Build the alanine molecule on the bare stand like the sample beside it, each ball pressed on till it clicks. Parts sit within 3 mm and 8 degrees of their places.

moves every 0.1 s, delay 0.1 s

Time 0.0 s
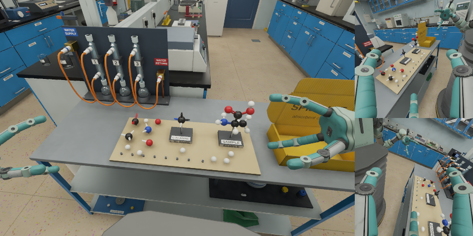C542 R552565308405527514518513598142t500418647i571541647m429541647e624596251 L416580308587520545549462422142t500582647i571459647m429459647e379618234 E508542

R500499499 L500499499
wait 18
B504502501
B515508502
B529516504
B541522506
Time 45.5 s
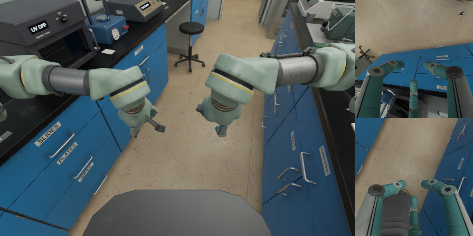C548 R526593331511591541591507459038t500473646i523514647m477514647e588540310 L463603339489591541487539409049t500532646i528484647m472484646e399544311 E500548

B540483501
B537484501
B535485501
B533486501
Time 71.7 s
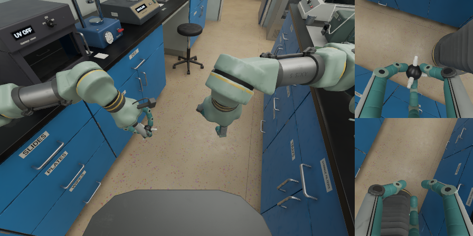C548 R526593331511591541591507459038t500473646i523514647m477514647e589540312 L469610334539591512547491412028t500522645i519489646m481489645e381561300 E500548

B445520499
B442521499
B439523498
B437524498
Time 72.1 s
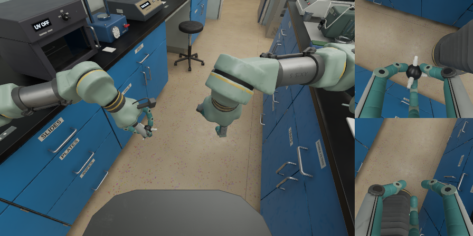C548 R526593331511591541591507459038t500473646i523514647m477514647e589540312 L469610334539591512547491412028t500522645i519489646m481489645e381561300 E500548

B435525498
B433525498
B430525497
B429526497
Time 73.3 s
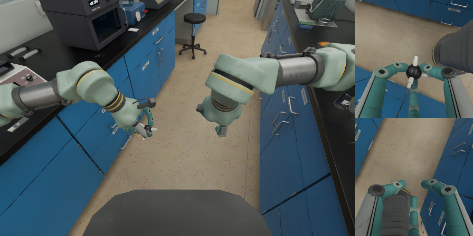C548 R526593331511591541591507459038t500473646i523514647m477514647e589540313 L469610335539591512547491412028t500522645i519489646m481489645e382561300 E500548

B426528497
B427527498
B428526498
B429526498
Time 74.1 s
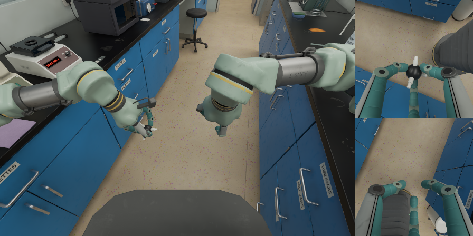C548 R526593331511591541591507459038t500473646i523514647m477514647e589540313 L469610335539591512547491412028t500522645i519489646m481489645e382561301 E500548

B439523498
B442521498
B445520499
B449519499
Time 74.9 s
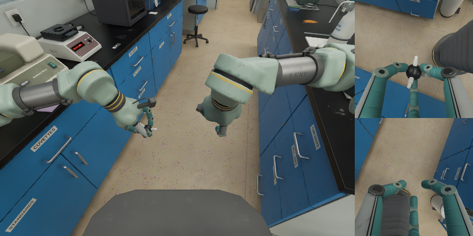C548 R526593332511591541591507459038t500473646i523514647m477514647e588540311 L469610335539591512547491412028t500522645i519489646m481489645e381561299 E500548

B466512499
B471511499
B475509499
B479508500
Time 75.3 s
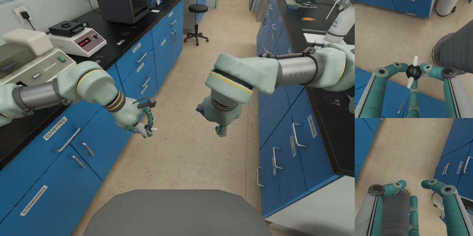C548 R526593332511591541591507459038t500473646i523514647m477514647e589540314 L469610335539591512547491412028t500522645i519489646m481489645e382561301 E500548

B483506500
B488504500
B492503499
hold
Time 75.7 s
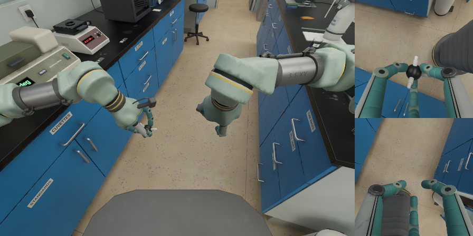C548 R526593332511591541591507459038t500473646i523514647m477514647e589540313 L469610335539591512547491412028t500522645i519489646m481489645e382561301 E500548

B498499499
B496494499
B491490499
B486486498
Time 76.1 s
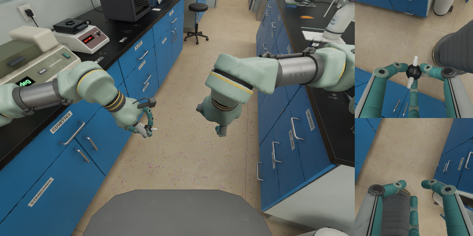C548 R526593331511591540591507459038t500473646i523514647m477514647e591540311 L470610335540591512547491412028t500522645i519489646m481489645e383561299 E500548

B482482496
B478477495
B475473495
B471469495
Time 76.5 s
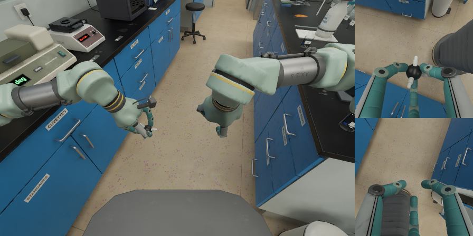C548 R526593331511591541591507459038t500473646i523514647m477514647e590540313 L470609334540591512547491412028t500522645i519489646m481489645e382561300 E500548

B468466494
B464462493
B461459492
B458456491
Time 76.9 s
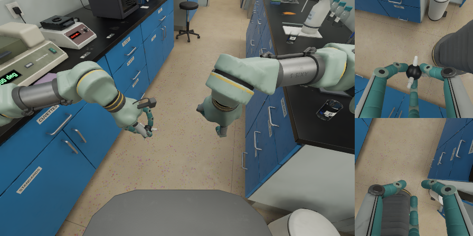C548 R526593331511591540591507459038t500473646i523514647m477514647e590540312 L469610334539591512547491412028t500522645i519489646m481489645e382561300 E500548

B456454491
B454451491
B452449491
B450447490
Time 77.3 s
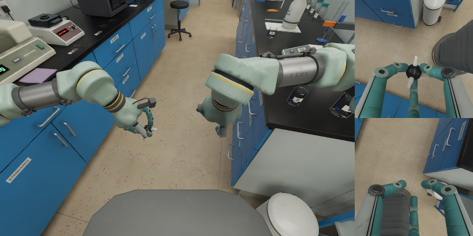C548 R526593331511591541591507459038t500473646i523514647m477514647e589540313 L469610335539591512547491412028t500522645i519489646m481489645e382561300 E500548

B448446489
B446444489
B446443489
B445443489
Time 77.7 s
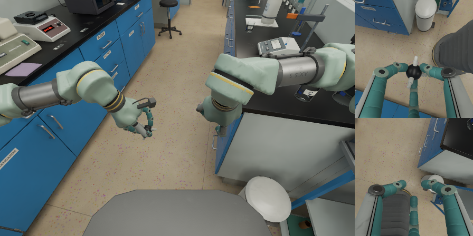C548 R526593331511591541591507459038t500473646i523514647m477514647e592540309 L469610335539591512547491412028t500522645i519489646m481489645e385561298 E500548

B445443489
B445443489
B446443490
B447444490
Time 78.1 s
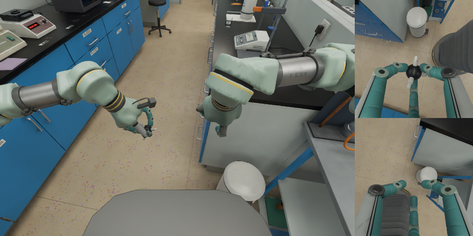C548 R526593331511591541591507459038t500473646i523514647m477514647e589540313 L469610335539591512547491412028t500522645i519489646m481489645e381561301 E500548

B448445490
Lt501489495i485505493 B449447489
Lt501489495 B451449490
Lt501489495 B453451491
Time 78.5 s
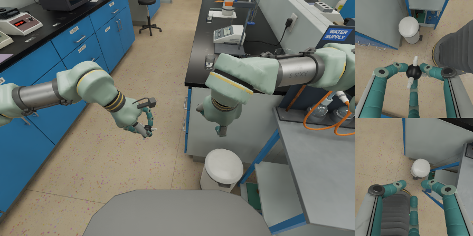C548 R526593331511591541591508459038t500473646i523514647m477514647e589540313 L469610335539591512547491412028t500522645i519489646m481489645e381561301 E500548

Lt501489496i485506494 B455453491
Lt501489496 B458455491
Lt501489495 B461458492
Lt501494497i490503496m511507494 B464462493
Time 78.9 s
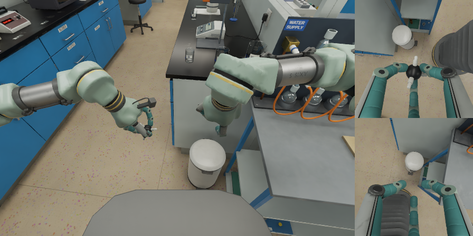C548 R526593331511591541591508459038t500473646i523514647m477514647e589540313 L469610335539591512547491412028t500522646i519489646m481489645e381561301 E500548

Lt501494497 B466465494
Lt501494497 B470469494
Lt501493497 B474472495
B478477495
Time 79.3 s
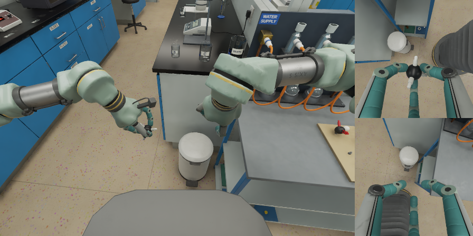C548 R526593332511591541591508459038t500473646i523514647m477514647e589540313 L469610335539591512547491412029t500523645i519488646m480489645e381561301 E500548

B482480496
B486485497
B490489498
B493494499
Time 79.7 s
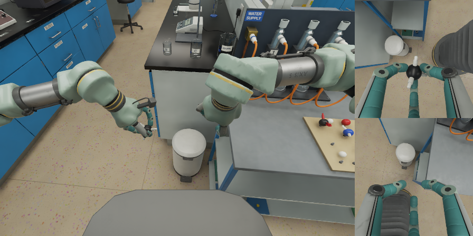C548 R526593332511591541591508459038t500473646i523514647m477514647e589540313 L469610335539591512547491412029t500523645i519488646m480489645e381561301 E500548

B497497500
B500496500
Lt501493498i491504496m511505495 B501492500
B501486499
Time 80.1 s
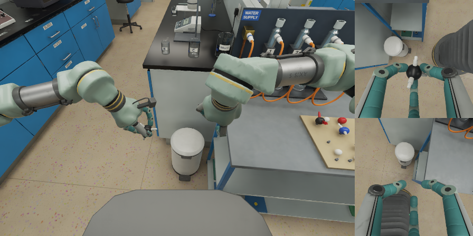C548 R526593332511591541591507459038t500473646i523514647m477514647e589540313 L469610335539591512547491412029t500523645i519488646m480489645e382561301 E500548

B501480499
B502473498
B502468498
B502463498
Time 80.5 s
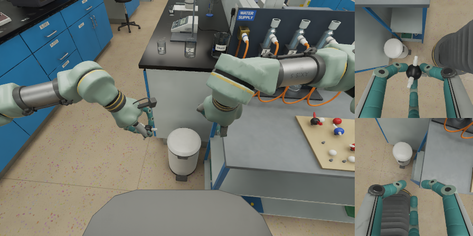C548 R527593331511591541591507459038t500473646i523514647m477514647e590540313 L470610335540591512547491412029t500522646i519489646m481489645e383561301 E500548

B502459498
B502454498
B503450497
B503445497
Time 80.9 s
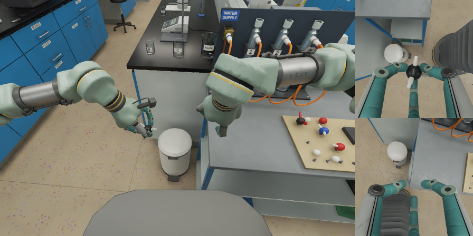C548 R526593331511591541591507459038t500473646i523514647m477514647e590540313 L469610335539591512547491412029t500522646i519489646m481489645e382561301 E500548

B503441497
B503437497
B504434496
B504431496
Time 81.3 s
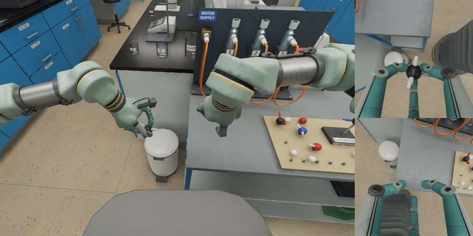C548 R526593331511591541591507459038t500473646i523514647m477514647e590540313 L469610335539591512547491412029t500522646i519489646m481489645e382561301 E500548

B504429496
B504426496
B504424496
B504423496
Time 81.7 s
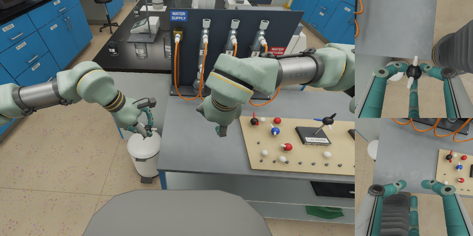C548 R526593331511591541591507459038t500473646i523514647m477514647e589540313 L469610335539591512547491412029t500522646i519489646m481489645e382561301 E500548

B504422496
B504422496
B504421496
B504422495
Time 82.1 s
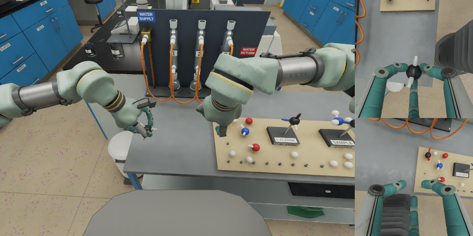C548 R526593331511591541591507459038t500473646i523514647m477514647e589540313 L469610335539591512547491412029t500522646i519489646m481489645e382561301 E500548

B504422495
B504424496
B504425496
B504427496
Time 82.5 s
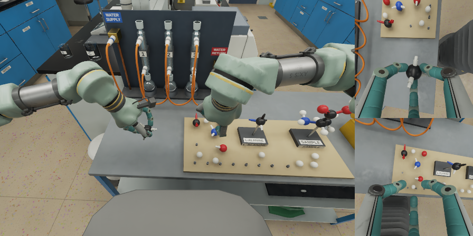C548 R526593331511591541591507459038t500473646i523514647m477514647e589540313 L469610335539591512547491412029t500522646i519489646m481489645e381561300 E500548

B504429496
B504432497
B503435497
B503439497
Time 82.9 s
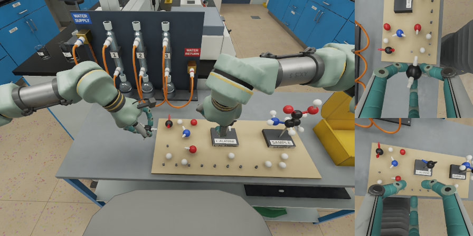C548 R526593331511591541591508459038t500473646i523514647m477514647e589540313 L469610335539591512547491412029t500522646i519489646m481489645e381561300 E500548

B503443497
B503447497
B503451497
B503455497
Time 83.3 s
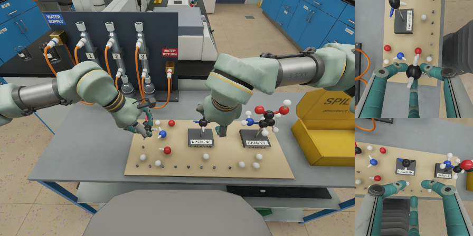C548 R526593331511591541591508459038t500473646i523514647m477514647e588540313 L469609335539591512547491412029t500522646i519489646m481489645e381561301 E500548

B502460498
B502466498
B502471498
B501476499
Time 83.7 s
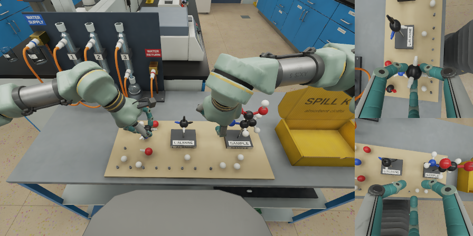C548 R526593331511591541591508459038t500473646i523514647m477514647e588540313 L469610335539591512547491412029t500522646i519489646m481489645e381561300 E500548

B501482500
B501488500
B500493499
hold
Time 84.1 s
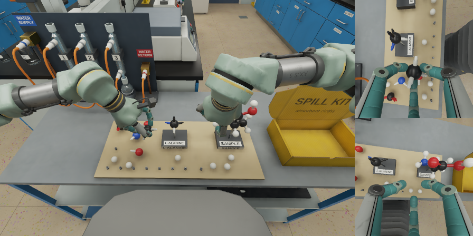C548 R526593331511591541591508459038t500473646i523514647m477514647e588540313 L469609335539591512547491412029t500522646i519489646m481489645e381561301 E500548

hold
hold
hold
hold
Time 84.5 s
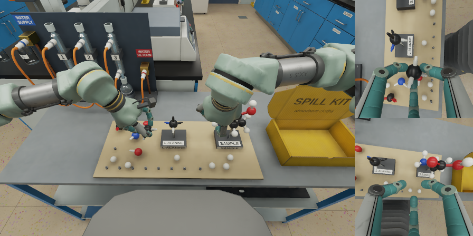C548 R526593331511591541591507459038t500473646i523514647m477514647e589540313 L469610335539591512547491412029t500522646i519489646m481489645e382561301 E500548

hold
hold
hold
hold
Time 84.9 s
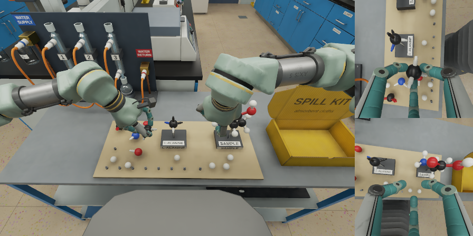C548 R526593331511591541591507459038t500473646i523514647m477514647e589540313 L469610335539591512547491412029t500522646i519489646m481489645e381561300 E500548

B499504499
B495514498
B492526496
B491529496
Lt501493497 B494520497
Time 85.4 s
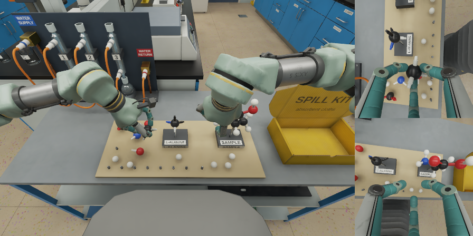C548 R525593331510591540591508459038t500473646i523514647m477514647e587540312 L468610334539591512547491412029t500522646i519489646m481489645e379561300 E500548

hold
hold
hold
hold
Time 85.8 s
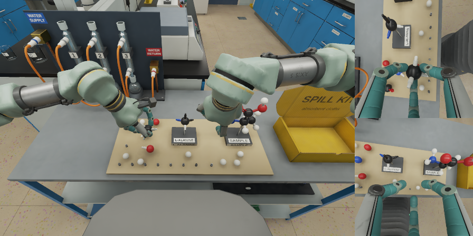C548 R527593332511591541591507459038t500473646i523514647m477514647e592540313 L471610335540591512547491412029t500522646i519489646m481488645e385561302 E500548

hold
hold
hold
hold
